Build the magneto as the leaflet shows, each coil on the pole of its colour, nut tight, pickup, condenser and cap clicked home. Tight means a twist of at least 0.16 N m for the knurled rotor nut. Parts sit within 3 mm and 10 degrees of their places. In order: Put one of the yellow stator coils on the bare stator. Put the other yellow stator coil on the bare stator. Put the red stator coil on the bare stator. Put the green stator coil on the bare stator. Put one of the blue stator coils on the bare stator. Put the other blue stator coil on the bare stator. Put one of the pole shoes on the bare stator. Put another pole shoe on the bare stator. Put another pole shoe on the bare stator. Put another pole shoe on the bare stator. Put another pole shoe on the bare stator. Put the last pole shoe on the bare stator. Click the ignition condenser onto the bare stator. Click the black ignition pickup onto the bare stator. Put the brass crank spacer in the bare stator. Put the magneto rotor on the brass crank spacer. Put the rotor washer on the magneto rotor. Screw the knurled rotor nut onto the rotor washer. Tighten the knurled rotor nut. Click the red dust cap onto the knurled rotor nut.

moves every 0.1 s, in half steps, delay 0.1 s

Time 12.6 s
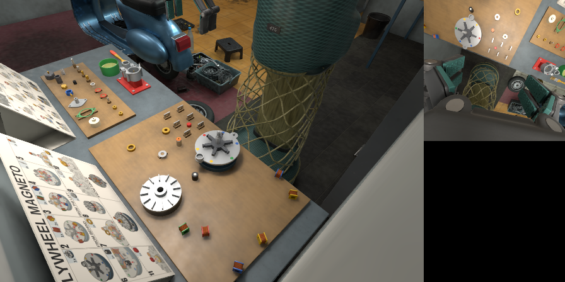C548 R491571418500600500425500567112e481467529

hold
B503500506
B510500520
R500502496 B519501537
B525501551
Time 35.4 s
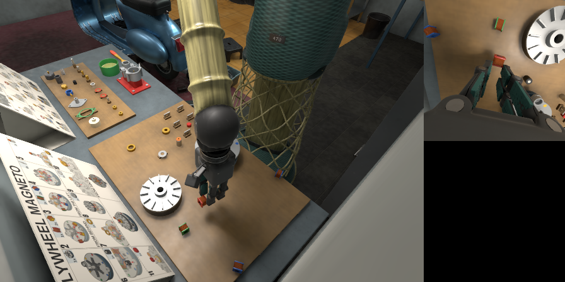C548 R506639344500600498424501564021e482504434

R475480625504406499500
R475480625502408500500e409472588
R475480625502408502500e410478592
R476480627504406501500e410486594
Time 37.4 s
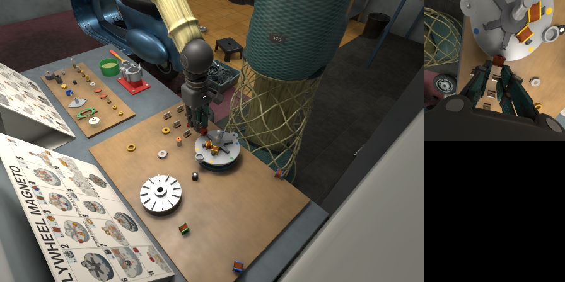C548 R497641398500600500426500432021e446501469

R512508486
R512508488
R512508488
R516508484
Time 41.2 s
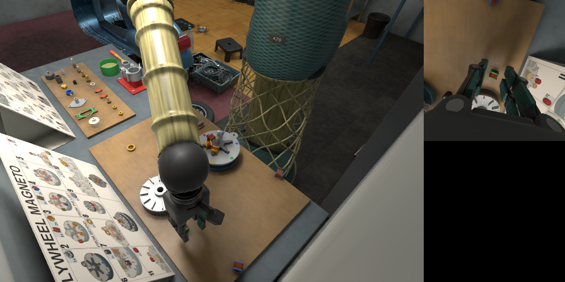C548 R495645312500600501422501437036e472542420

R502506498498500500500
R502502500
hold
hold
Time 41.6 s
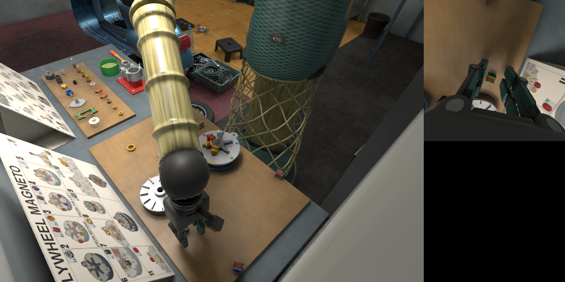C548 R495647311500600500422500437036e472542420

hold
R500512500500508500500
R498524500500516500500
R500530500500512500500
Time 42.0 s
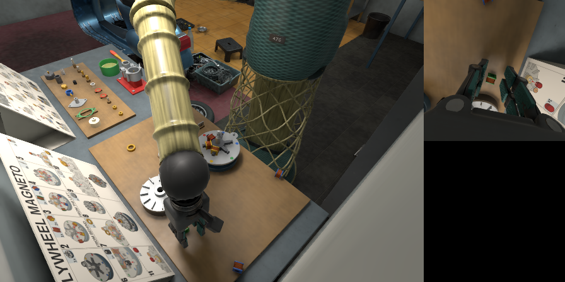C548 R494650311500600500418500443036e472543419

R500526500
R500516500
hold
hold
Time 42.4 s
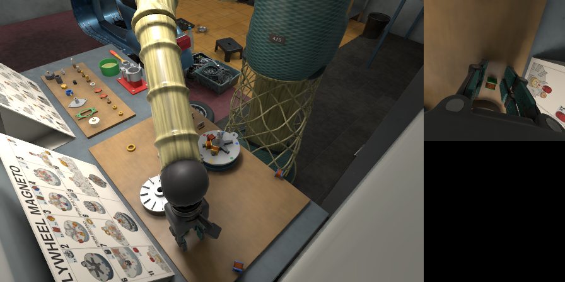C548 R494653311500600500418500443036e473545419

R500500500500500500464
hold
hold
hold
hold
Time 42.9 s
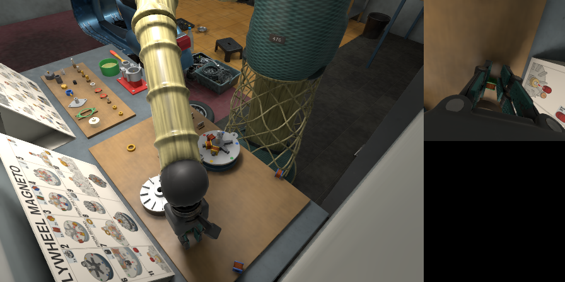C548 R494653311500600500418500443021e473545419

hold
R502476502
R505456509
R527448545500496500500e482440529
R552456583500494500500e474422542
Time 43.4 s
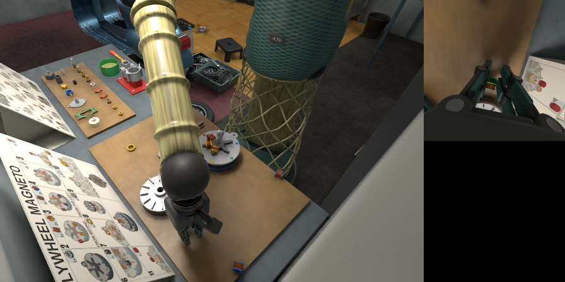C548 R497646315500600500418500443021e471538422

R563458602500492500500e478414548
R566462608502492500500e484420547
R566464608504492499500
R566466608504492497500
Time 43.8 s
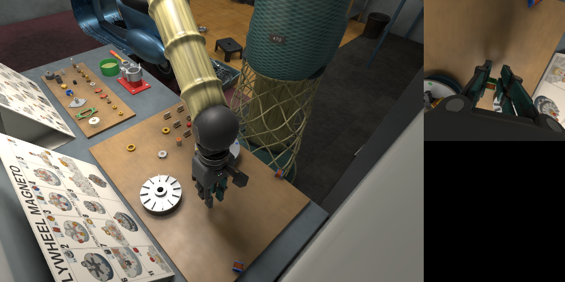C548 R513637341499600499422499437021e468519432

R566466608504492497500e498432545
R564468606502492500500e500440542
R555492591502492500500
R544520570
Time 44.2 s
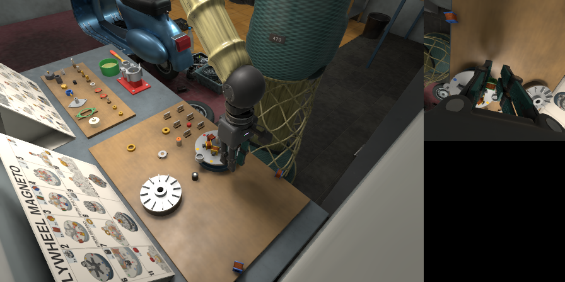C548 R524633360499600499426499433021e469506441

R525536537
R510536511502498500500
R500526500
R498514500
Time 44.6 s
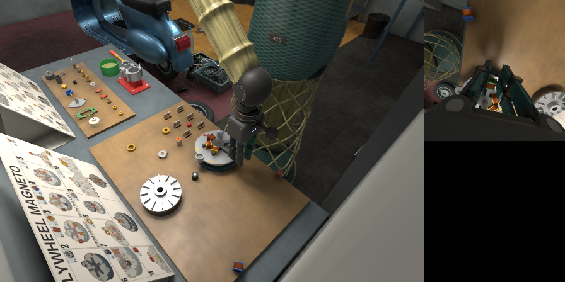C548 R528640364500600500427500432021e471506439

R500504500
hold
hold
hold
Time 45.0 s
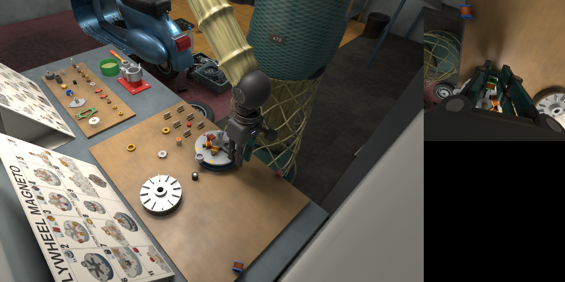C548 R528640364500600500427500432021e471507439

hold
R498508502e492508499
R495516505
R491512509
R488506512
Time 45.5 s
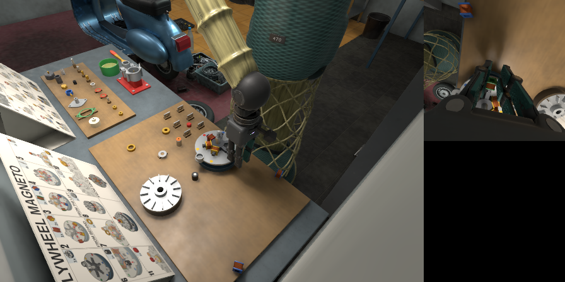C548 R527642365500600500427500432021e470508439

R484504518
R481504521
R479504521
R482504519
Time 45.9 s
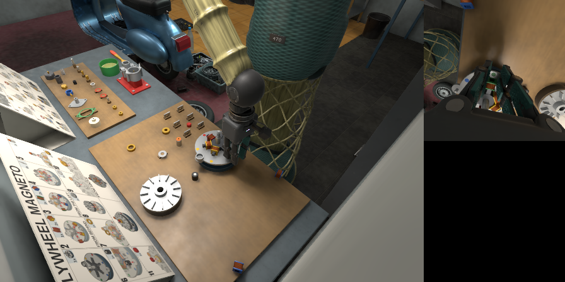C548 R524642369500600500427500432021e468506442

R490504514
hold
hold
R500502500500500500510
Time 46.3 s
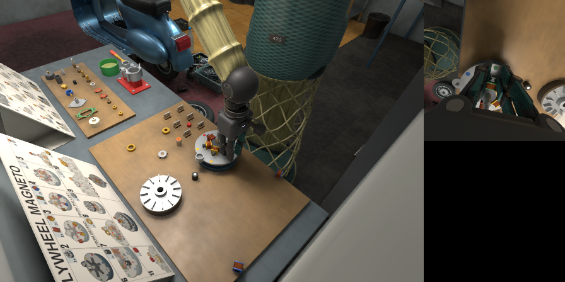C548 R522642371500600500427500432021e467505443

R500502500500500498507
hold
R500500500500500500500
hold
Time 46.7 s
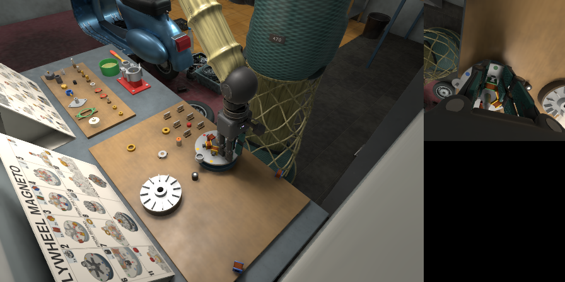C548 R522642371500600500427500432028e466506443

hold
hold
hold
R502482500
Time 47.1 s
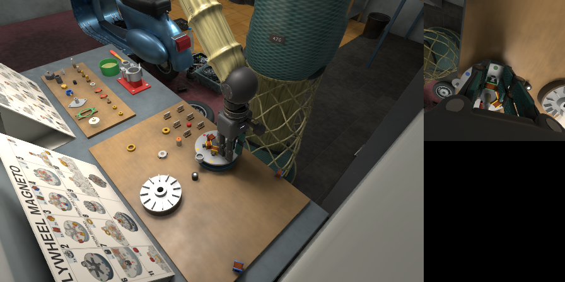C548 R522642371500600500427500432028e466506443

R510466499500498500508e496488513
R541470492500490500500e513494494
R579488485500480500500e538506468
R604508477500472500500e557516449
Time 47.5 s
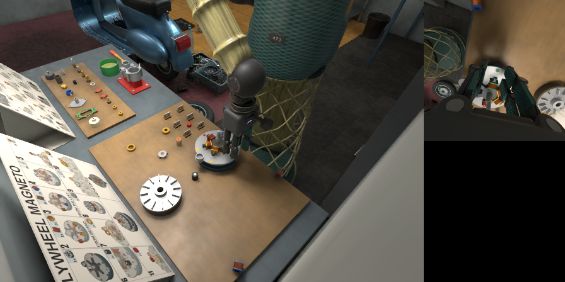C548 R533637368500600500434500425036e470505441

R613520474500470500500e564526440
R612524476500470500500e568532440
R608522479500470500500e567534444
R600522480500472500500e562534451
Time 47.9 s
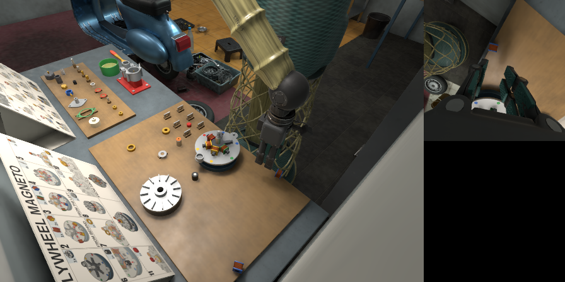C548 R554641363500600500450500413036e484511428

R586520482498478498500e553530460
R553524488498486498500
R520522497
R502516502
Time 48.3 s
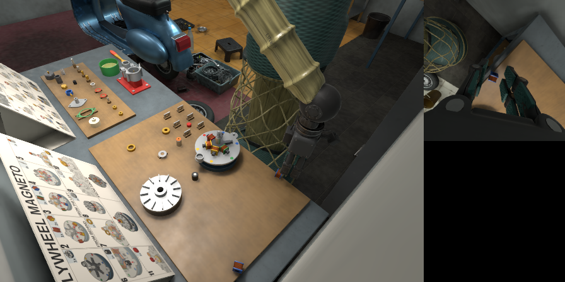C548 R566646360500600500461500408036e493516422

R500504500
R502500500500500500500
R500498500
hold
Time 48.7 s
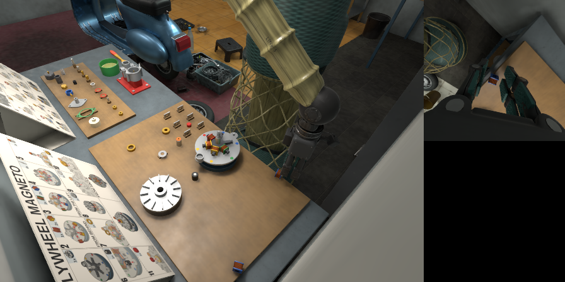C548 R567647360500600500461500408036e493516421

hold
R497512494500510500500
R494522489500518500500
R495530491500514500500
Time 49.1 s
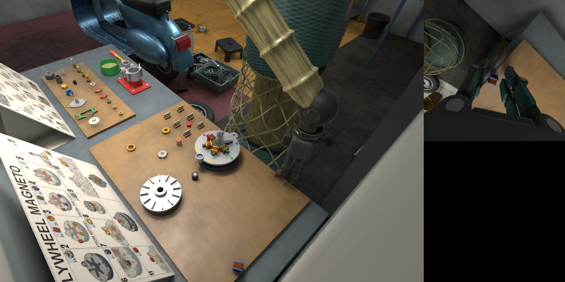C548 R566650359500600500453500412036e494517420

R497530496500506500500
R500518500
hold
R500500502
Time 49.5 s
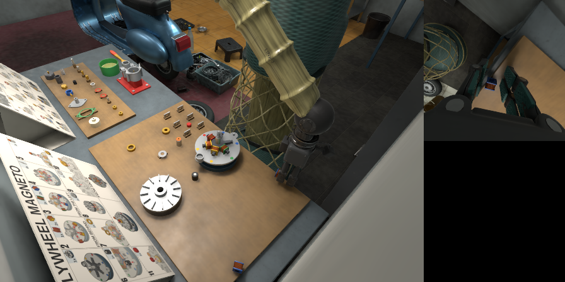C548 R565653359500600500452500412036e495519419

R500500502500500500464
hold
hold
hold
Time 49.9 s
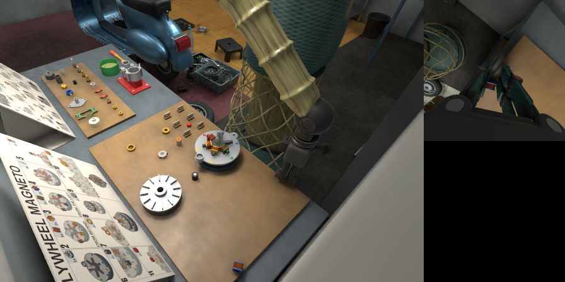C548 R565653359500600500452500412021e495519419

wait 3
R500500500
hold
hold
R500480500e493494505
R495460505500496500500e482480517
R469448527500480500500e454470533
R439446551500462500500e422466551
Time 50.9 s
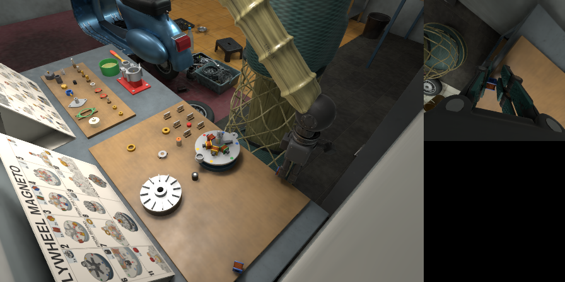C548 R564648360500600500455500411021e490515423

R419446566500450500500e402468564
R413450571502444500500e395476570
R413452571502442502500e394480576
R417458568502446502500e402488577
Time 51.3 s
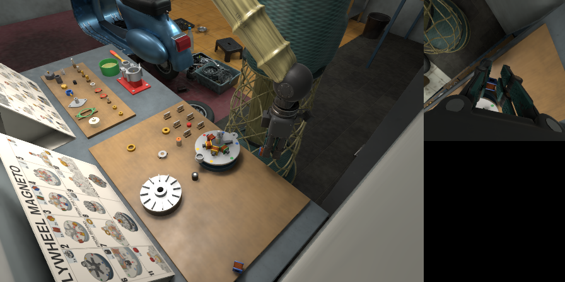C548 R547636374501600499492499400021e468509439

R432486558502456502500e423502557
R449518542502468502500
R473536520502482500500
R493534505
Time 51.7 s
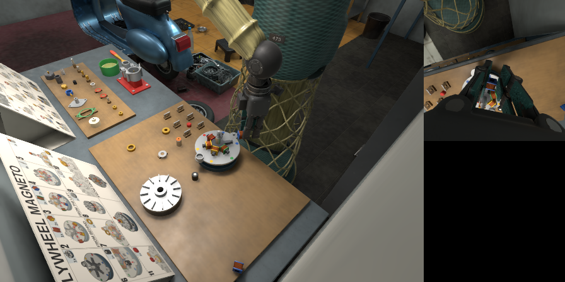C548 R534636385500600500521500402021e456511447

R500520500
R500510500
R500504502
hold
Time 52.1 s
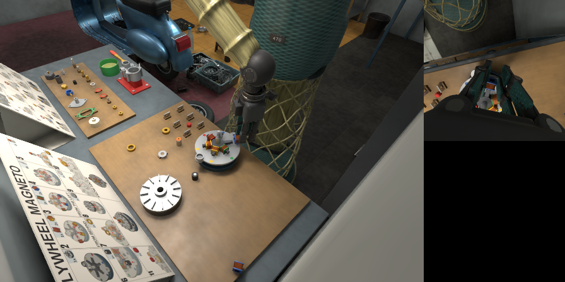C548 R534640386500600500522500402021e457512446

R502502500
hold
R500500500
hold
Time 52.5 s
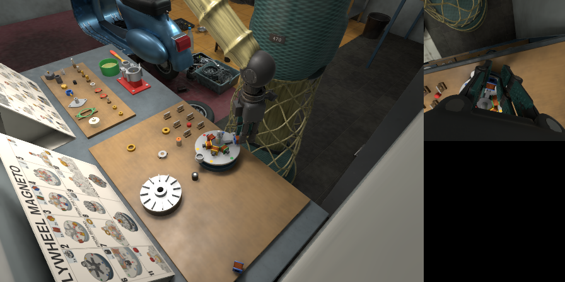C548 R534640386500600500522500402021e457512446

hold
hold
R498508498
R493514497
